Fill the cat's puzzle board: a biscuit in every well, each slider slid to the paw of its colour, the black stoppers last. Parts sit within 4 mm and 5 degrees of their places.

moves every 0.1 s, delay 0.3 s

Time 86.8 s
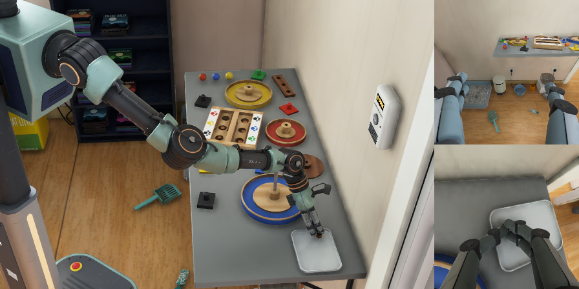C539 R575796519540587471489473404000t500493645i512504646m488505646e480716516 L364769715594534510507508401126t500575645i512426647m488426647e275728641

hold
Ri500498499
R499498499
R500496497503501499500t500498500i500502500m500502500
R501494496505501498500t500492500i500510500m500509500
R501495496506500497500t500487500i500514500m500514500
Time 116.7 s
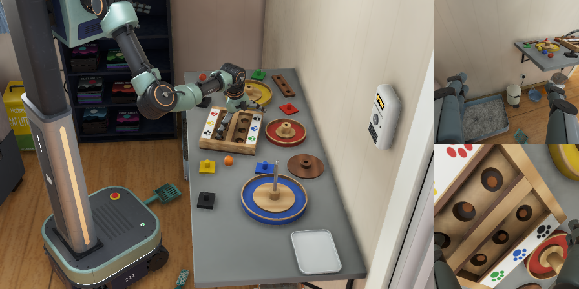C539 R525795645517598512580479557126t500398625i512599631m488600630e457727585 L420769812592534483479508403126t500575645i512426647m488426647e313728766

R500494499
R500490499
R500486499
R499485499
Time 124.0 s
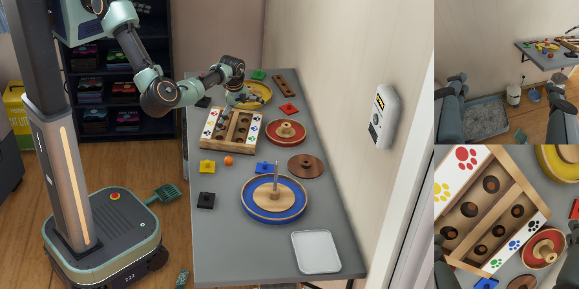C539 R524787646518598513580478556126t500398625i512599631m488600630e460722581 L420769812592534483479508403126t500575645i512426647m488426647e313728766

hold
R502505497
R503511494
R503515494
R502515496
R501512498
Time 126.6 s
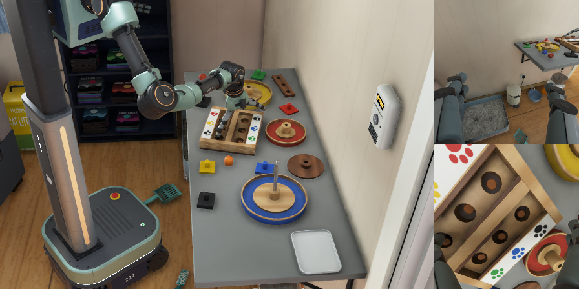C539 R524793646518598512580478556126t500398625i512599631m488600630e457726584 L420769812592534483479508403126t500575645i512426647m488426647e313728766

R500493499
R500496499
hold
hold
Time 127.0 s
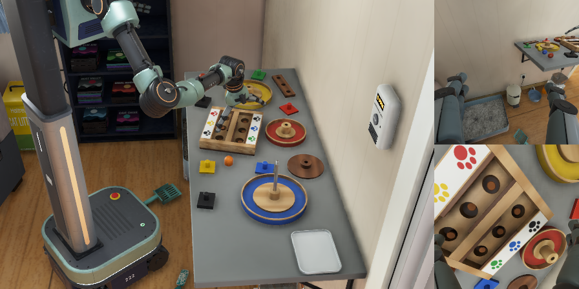C539 R524788646518598512580478556126t500398625i512599631m488600630e459723581 L420769812592534483479508403126t500575645i512426647m488426647e313728766

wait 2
R499491500
R499482502
R502477509
R505480519
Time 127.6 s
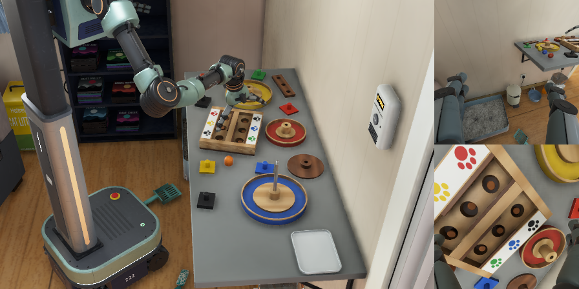C539 R525787646518598512580478556126t500398625i512599631m488600630e460722581 L420769812592534483479508403126t500575645i512426647m488426647e313728766

R508488527
R509499530
R506510523
R502517513
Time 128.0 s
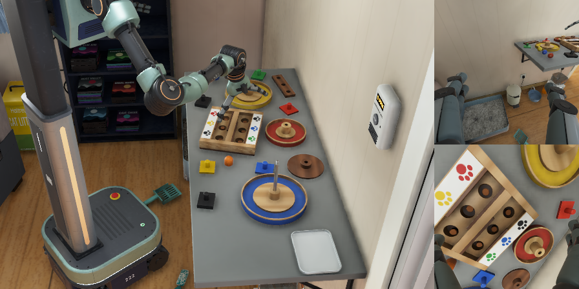C539 R526779651518598512580478556126t500398625i512599631m488600630e463722583 L420769812592534483479508403126t500575645i512426647m488426647e313728766

R500516503500500500500
R499512499
R499506499
hold
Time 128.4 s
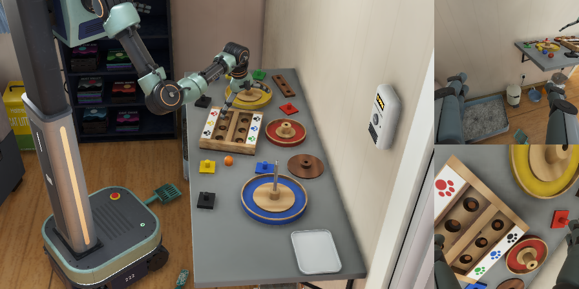C539 R529784659518598512580479556126t500398625i512599631m488600630e461733597 L420769813592534483479508403126t500575645i512426647m488426647e313728766

R500499500
R500499499
hold
hold
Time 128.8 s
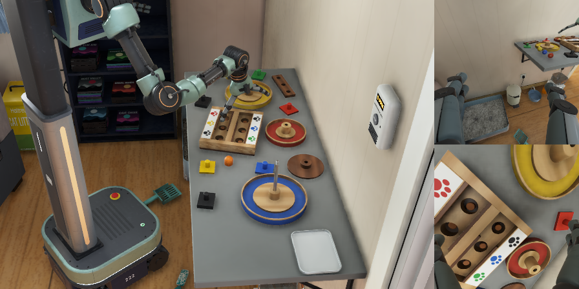C539 R528787659518598512580478556126t500398625i512599631m488600630e459735598 L420769812592534483479508403126t500575645i512426647m488426647e313728766

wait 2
R500506501
R500512502
R499516503
R499516501
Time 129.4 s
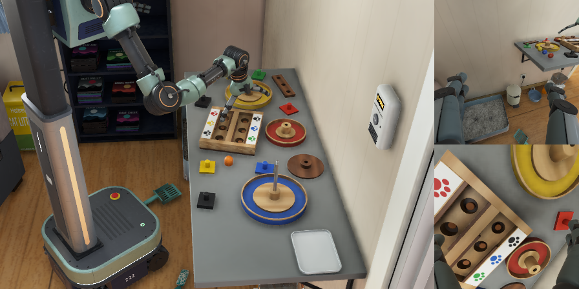C539 R529787659518598512580478556126t500398625i512599631m488600630e460735598 L420769812592534483479508403126t500575645i512426647m488426647e313728766

R499514500
R499509499
R500504499
hold
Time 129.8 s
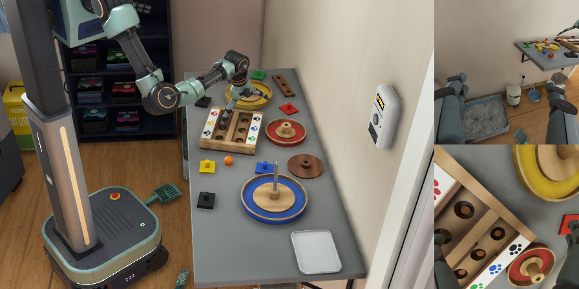C539 R529793660518598512580478556126t500398625i512599631m488600630e458737602 L420769813592534483479508403126t500575645i512426647m488426647e313728766

hold
R500500497
R500500496
R500500496
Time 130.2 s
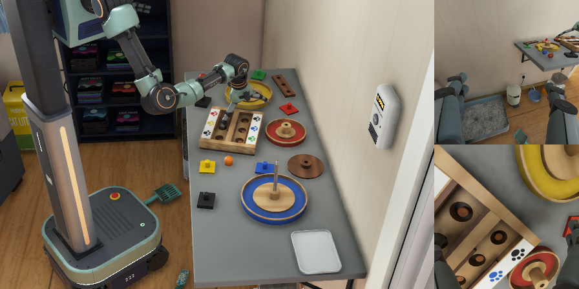C539 R529795660517598512580479556126t500398625i512599631m488600630e457738603 L420769812592534483479508403126t500575645i512426647m488426647e313728766

R500500496
R500500496
R500500496
R500501496
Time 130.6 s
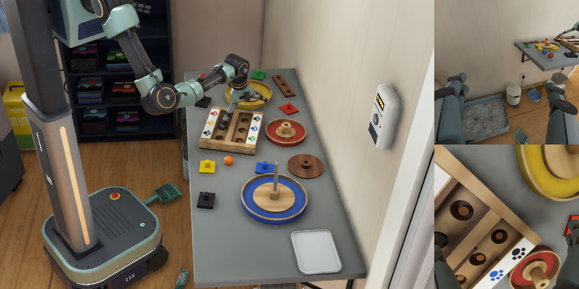C539 R529795660517598512580479556126t500398625i512599631m488600630e457738602 L420769813592534483479508403126t500575645i512426647m488426647e313728766

hold
R500500498
R500498499
R500494499
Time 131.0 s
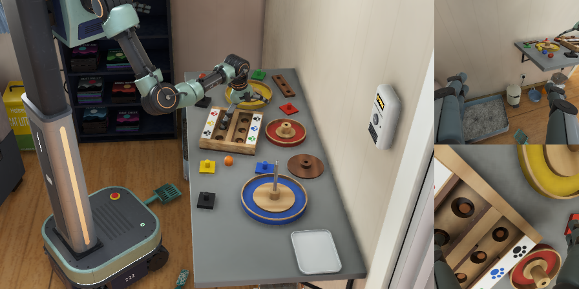C539 R529795658517598512580479556126t500398625i512599631m488600630e457737601 L420769813592534483479508403126t500575645i512426647m488426647e313728766

R500490499
R500486499
R499485499
R499487500
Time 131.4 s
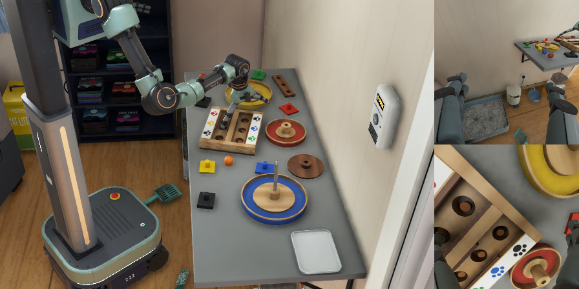C539 R529794658517598512580479556126t500398625i512599631m488600630e458737600 L420769813592534483479508403126t500575645i512426647m488426647e313728766

R499490500
R500493500
R500496499
R500498499
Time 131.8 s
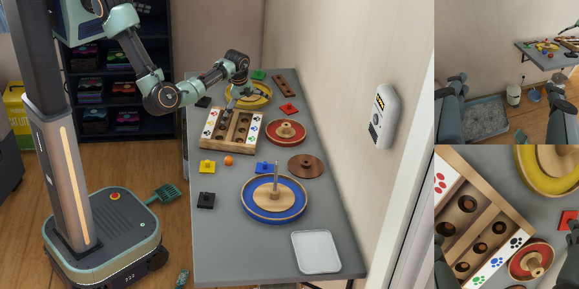C539 R529789658518598512580478556126t500398625i512599631m488600630e459735598 L420769812592534483479508403126t500575645i512426647m488426647e313728766

hold
hold
hold
R499505502
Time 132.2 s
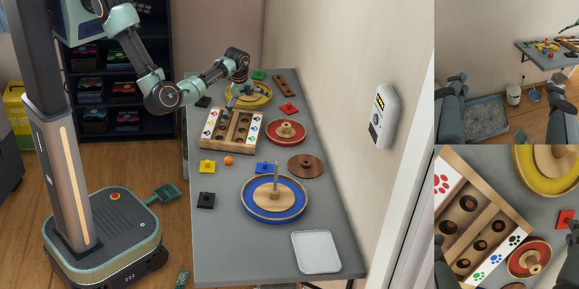C539 R529787658518598512580478556126t500398625i512599631m488600630e460734597 L420769812592534483479508403126t500575645i512426647m488426647e313728766

R498512504
R498516504
R498515503
R499512501
R499508500
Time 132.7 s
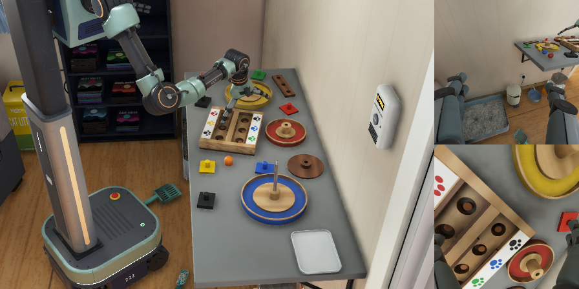C539 R529791659518598513580478556126t500398625i512599631m488600630e459736599 L420769812592534483479508403126t500575645i512426647m488426647e313728766

R500504499
hold
R499501498
R499501497
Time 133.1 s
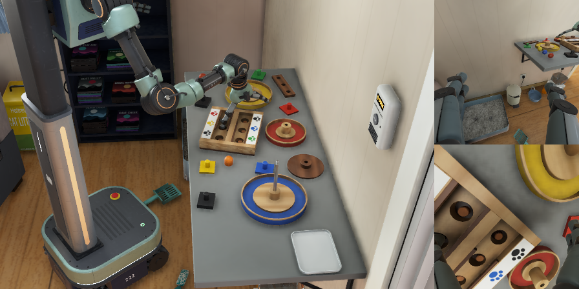C539 R529795660518598512580479556126t500398625i512599631m488600630e457738602 L420769813592534483479508403126t500575645i512426647m488426647e313728766

R500501496
R500501495
R500501495
R500501495
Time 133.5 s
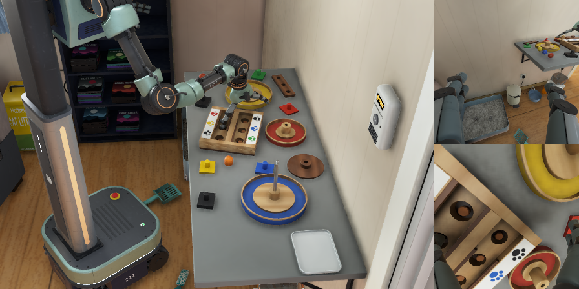C539 R529795660517598512580479556126t500398625i512599631m488600630e457738602 L420769813592534483479508403126t500575645i512426647m488426647e313728766

R500501495
hold
R500501497
hold
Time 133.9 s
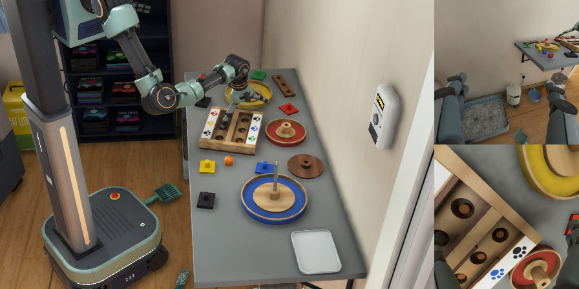C539 R529795659517598512580479556126t500398625i512599631m488600630e457737601 L420769813593534483479508403126t500575645i512426647m488426647e313728766

R499498498
R499495499
R499490499
R499487499
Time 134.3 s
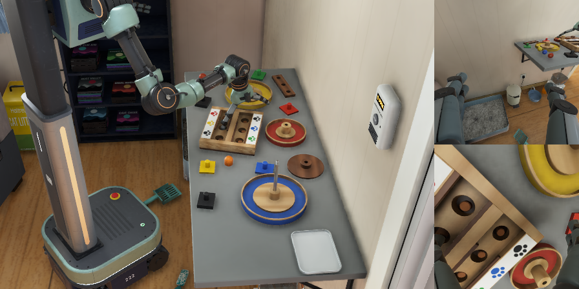C539 R529795658517598512580480556126t500398625i512599631m488600630e458737601 L420769813592534483479508403126t500575645i512426647m488426647e313728766

R499486499
R499487500
R500489500
R500492499
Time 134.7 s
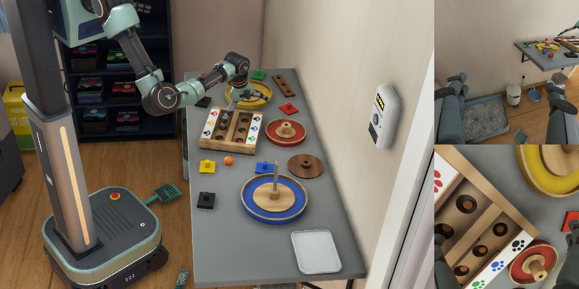C539 R529791658518598512580479556126t500398625i512599631m488600630e458736599 L420769812592534483479508403126t500575645i512426647m488426647e313728766

hold
hold
hold
hold
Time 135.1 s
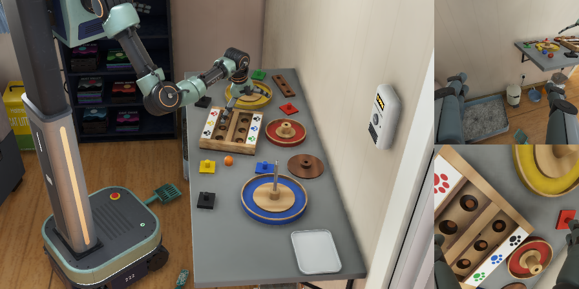C539 R529787658518598512580478556126t500398625i512599631m488600630e459734597 L420769812592534483479508403126t500575645i512426647m488426647e313728766

hold
R499505503
R499511505
R500514505
R500514503
R499512501
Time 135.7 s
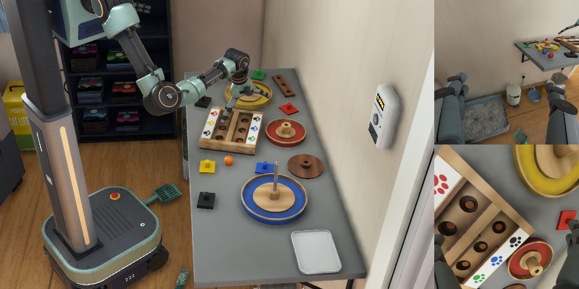C539 R529789659517598512580479556126t500398625i512599631m488600630e459735598 L420769812592534483479508403126t500575645i512426647m488426647e313728766

R499509500
hold
R499501499
R499501498501500499500
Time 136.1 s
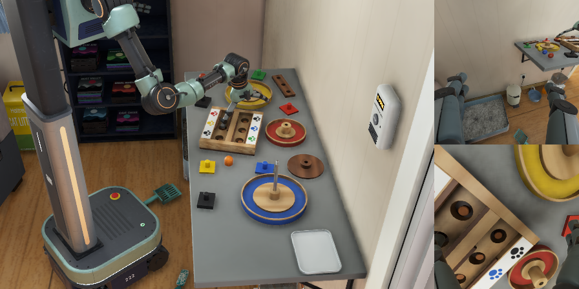C539 R529795660518598512580479556126t500398625i512599631m488600630e457738602 L420769813592534483479508403126t500575645i512426647m488426647e313728766

R499501496
R500501495
R500501494
R500501494
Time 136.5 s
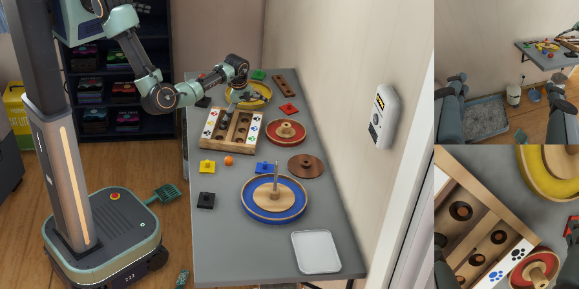C539 R529795660518598512580479556126t500398625i512599631m488600630e457738602 L420769813592534483479508403126t500575645i512426647m488426647e313728766

R499501494
hold
hold
R500499499
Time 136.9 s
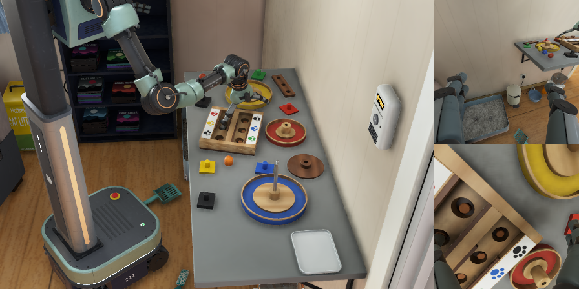C539 R529795658517598512580479556126t500398625i512599631m488600630e457737601 L420769813593534483479508403126t500575645i512426647m488426647e313728766

R500495499
R500491499
R500487499
R499486499
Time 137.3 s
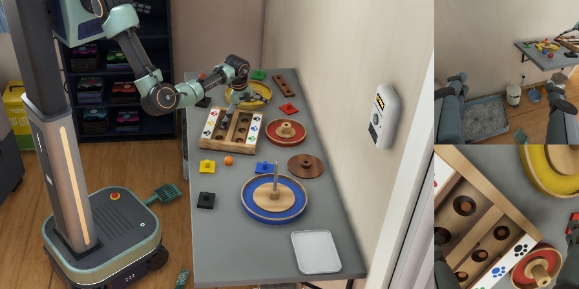C539 R529795658517598512580479556126t500398625i512599631m488600630e457737600 L420769813592534483479508403126t500575645i512426647m488426647e313728766

R499486500
R499489499
R500492499
hold
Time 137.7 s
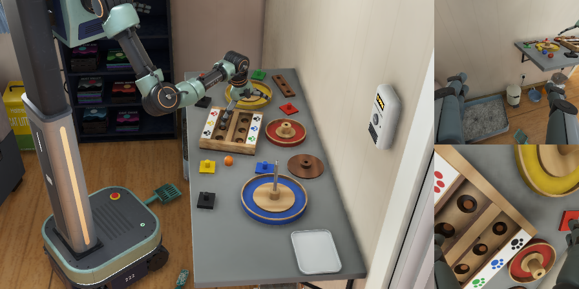C539 R529790658518598513580478556126t500398625i512599631m488600630e458735598 L420769812592534483479508403126t500575645i512426647m488426647e313728766

hold
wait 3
R499505503
R499511506
R499515506499500500500
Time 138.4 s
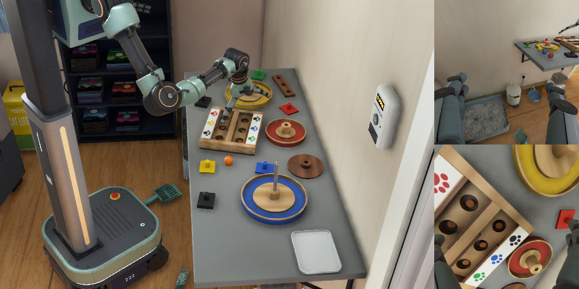C539 R529788658518597513580478556126t500398625i512599631m488600630e459734597 L420769812592534483479508403126t500575645i512426647m488426647e313728766

R499514503
R499511501
R499508499
R500505499
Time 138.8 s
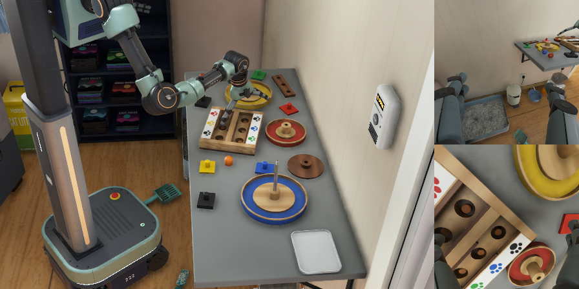C539 R529792660518598512580478556126t500398625i512599631m488600630e458737600 L420769812592534483479508403126t500575645i512426647m488426647e313728766

hold
R500501498
R500501496
R499500495
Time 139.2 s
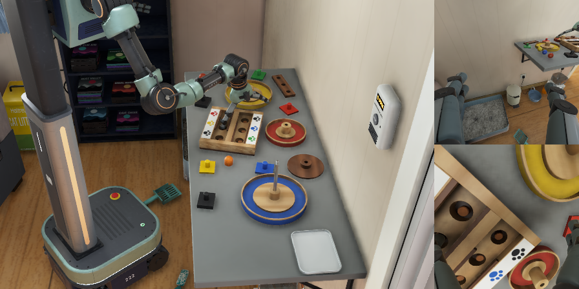C539 R529795660518598512580479556126t500398625i512599631m488600630e457738603 L420769812593534483479508403126t500575645i512426647m488426647e313728766

R499500495
R499500495
R500501495
R500501496
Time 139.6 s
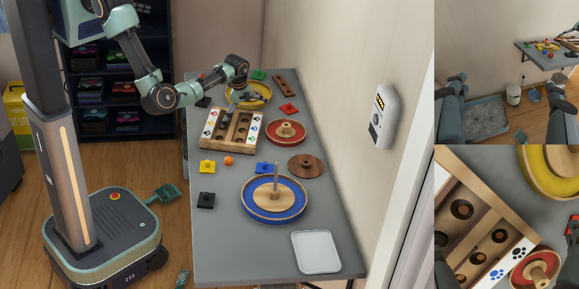C539 R529795659517598512580479556126t500398625i512599631m488600630e457738602 L420769813592534483479508403126t500575645i512426647m488426647e313728766

hold
R500498498501499499500
R500495498
R500490499
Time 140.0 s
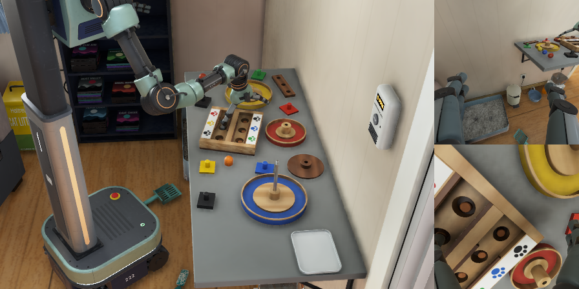C539 R529795658517598511580479556126t500398625i512599631m488600630e457737601 L420769813593534483479508403126t500575645i512426647m488426647e313728766

R499486499
R499485499
R499487499
R499490500
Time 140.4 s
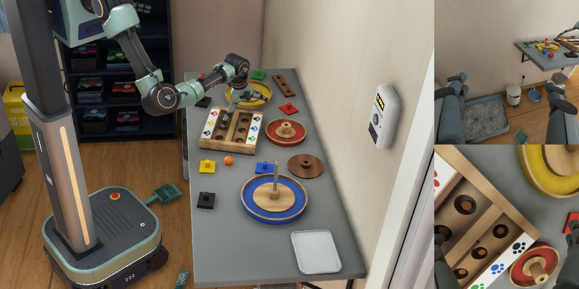C539 R529793658518598512580479557126t500398625i512599631m488600630e458736599 L420769812592534483479508403126t500575645i512426647m488426647e313728766

R500493499
R500496499
hold
hold
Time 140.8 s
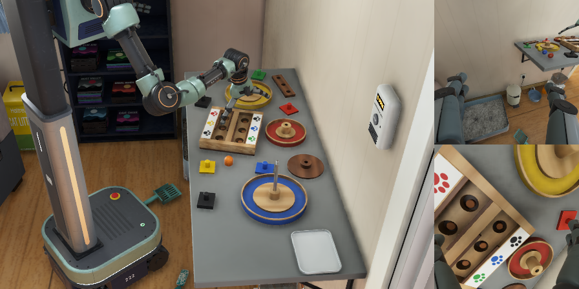C539 R529788658518598512579478557126t500398625i512599631m488600630e459734597 L420769812592534483479508403126t500575645i512426647m488426647e313728766

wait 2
R500490499
R502481499
R513477498
R525481496
R535489496
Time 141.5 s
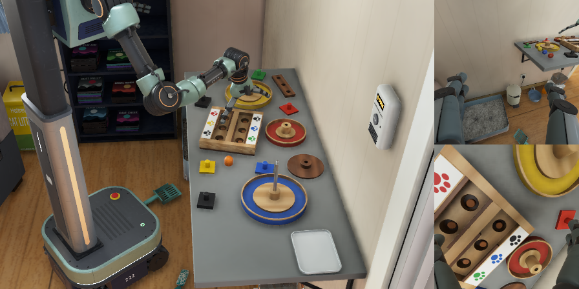C539 R529785658518598512579478557126t500398625i512599631m488600630e461733596 L420769812592534483479508403126t500575645i512426647m488426647e313728766

R536498496
R527509497
R516516497
R506517498
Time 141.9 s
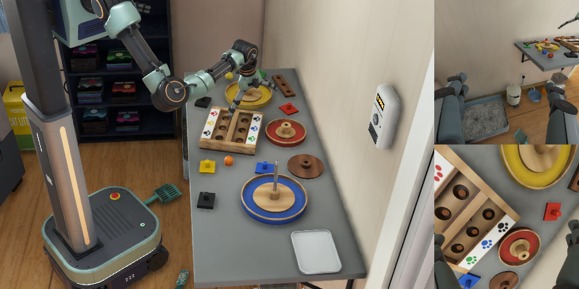C539 R538779657518598512579478557126t500398625i512599631m488600630e467730598 L420769812592534483479508403126t500575645i512426647m488426647e313728766

R501512499
R500506499
R499502499500501500500
hold
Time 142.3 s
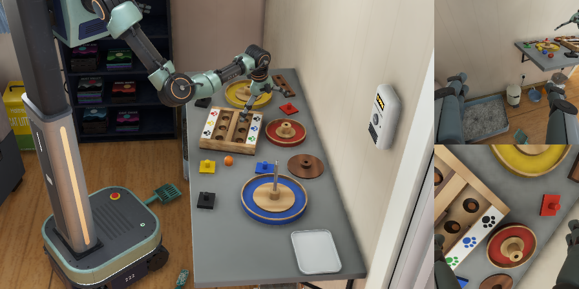C539 R546785656517598512580479557126t500398625i512599631m488600630e469731604 L420769813592534483479508403126t500575645i512426647m488426647e313728766

hold
hold
R501506499
R502513499
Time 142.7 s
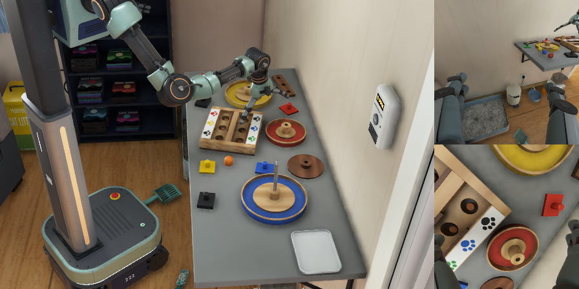C539 R546787656518598512580478556126t500398625i512599631m488600630e469732605 L420769812592534483479508403126t500575645i512426647m488426647e313728766

R502517499501499500500
R501516499
R499513499
R499509499
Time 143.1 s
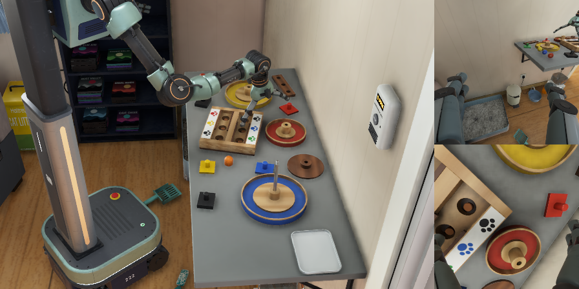C539 R547790656518598512580478556126t500398625i512599631m488600630e469733606 L420769812592534483479508403126t500575645i512426647m488426647e313728766

R499504499
hold
R498501500
R497501500
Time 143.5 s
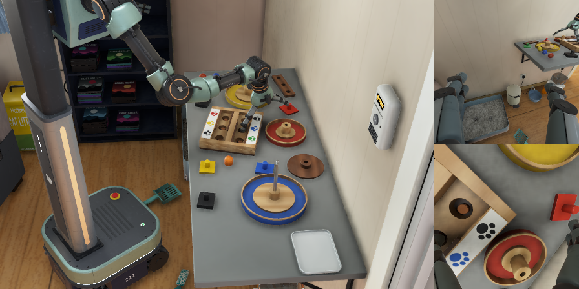C539 R547795655517598513579478557126t500398625i512599631m488600630e468734608 L420769812592534483479508403126t500575645i512426647m488426647e313728766

R496501500
R496500500
hold
R498500500
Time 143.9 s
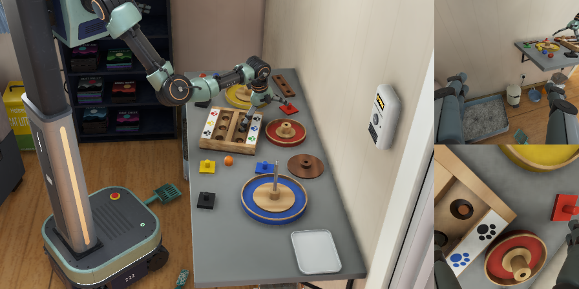C539 R547795656517598513579479557126t500398625i512599631m488600630e468734608 L420769812592534483479508403126t500575645i512426647m488426647e313728766

R499498500
R499495500
R499490499
R499486499
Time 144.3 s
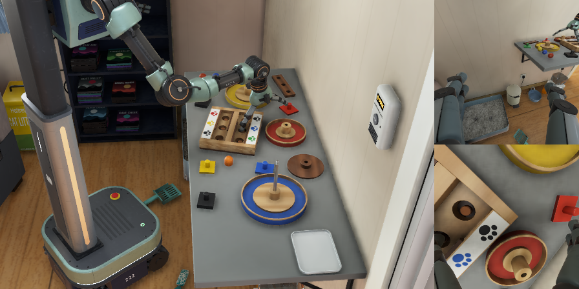C539 R546795656517598512579479557126t500398625i512599631m488600630e467734608 L420769812592534483479508403126t500575645i512426647m488426647e313728766

R499485499
R499487500
R499490500
R500493499
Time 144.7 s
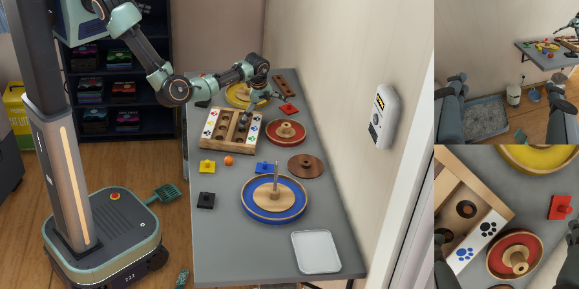C539 R546791656518598513579478557126t500398625i512599631m488600630e468733606 L420769812592534483479508403126t500575645i512426647m488426647e313728766

R500496499
hold
hold
hold
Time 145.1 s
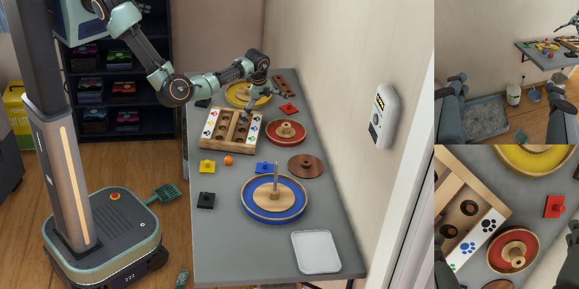C539 R546788656518598513579478557126t500398625i512599631m488600630e468732605 L420769812592534483479508403126t500575645i512426647m488426647e313728766

hold
R501505498
R503511498500501499500
R502515498
R501514499
R500512499
R500508499
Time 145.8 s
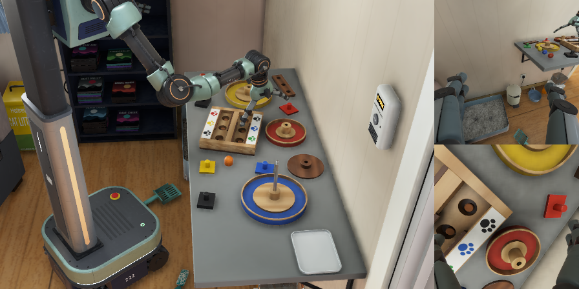C539 R547791656518597513580478556126t500398625i512599631m488600630e468733606 L420769812592534483479508403126t500575645i512426647m488426647e313728766

hold
R499501499
R498501500500500500500
R497501500
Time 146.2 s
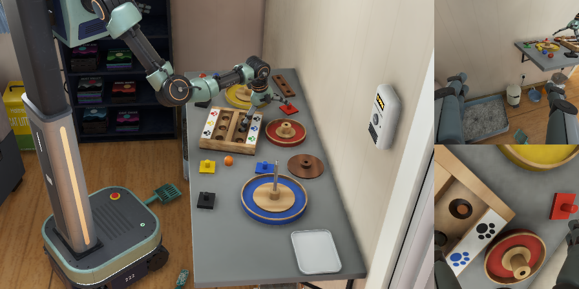C539 R547795655518597513580478556126t500398625i512599631m488600630e468734608 L420769812592534483479508403126t500575645i512426647m488426647e313728766

R496501500
R496501500
R496501501
R496501501
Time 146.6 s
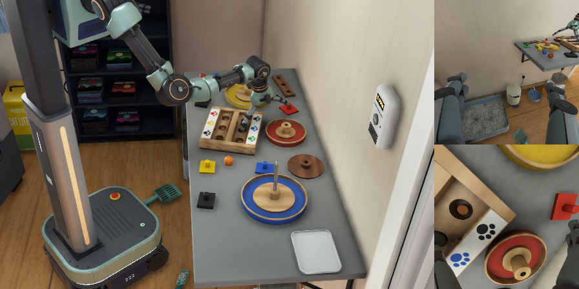C539 R547795656518598512580479556126t500398625i512599631m488600630e467734608 L420769812592534483479508403126t500575645i512426647m488426647e313728766

hold
R498501499
R498498499
R499495499
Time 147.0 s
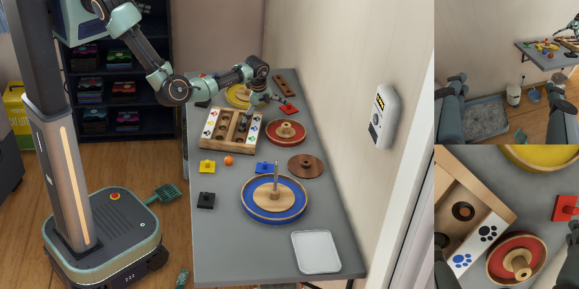C539 R546795656517598512580479556126t500398625i512599631m488600630e467734608 L420769812593534483479508403126t500575645i512426647m488426647e313728766

R499490499
R499486499
R499485499
R499487500
